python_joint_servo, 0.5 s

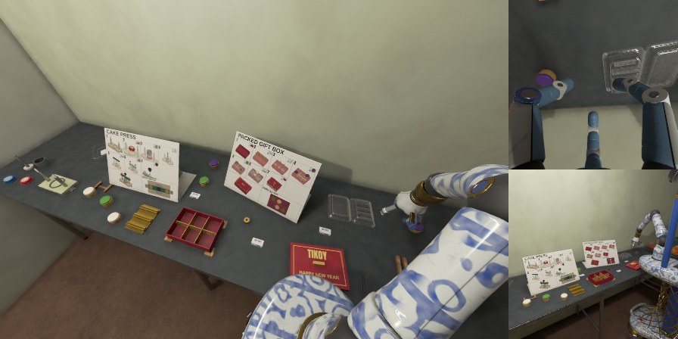R joints 34 41 9 94 -2 32 -79, 569 -241 137, 25 -4 -97, 58 80 12, 66, tips 0 -41 146, 35 20 147, -36 21 146. Torso joints 588. Base. Camera 16 175 812, 65 21 -73, 31 -95 0
arm.servo_j([0.590, 0.712, 0.156, 1.640, -0.042, 0.553, -1.380])
arm.gripper.move(0.066)
arm.move_thumb(0.000, -0.041, 0.146)
arm.move_index(0.035, 0.020, 0.147)
arm.move_middle(-0.036, 0.021, 0.146)
torso.move(0.588)
base.move(0.000, 0.000, 0.000)

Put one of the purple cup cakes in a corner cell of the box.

arm.servo_j([0.675, 0.917, 0.111, 1.309, 0.005, 0.568, -1.320])
arm.move_thumb(0.000, -0.040, 0.146)
arm.move_index(0.035, 0.021, 0.147)
arm.move_middle(-0.035, 0.021, 0.147)
